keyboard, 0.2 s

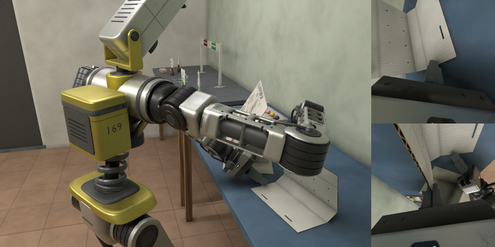R 331 463 932, -6 81 59, -91 20 -37, 2. L 264 595 933, 77 53 -35, -49 85 22, 0. Base. Camera 610, -1 36 93, 100 2 0

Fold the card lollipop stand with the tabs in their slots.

R> a27 r2 s11 i2 l5 x2 L> d1
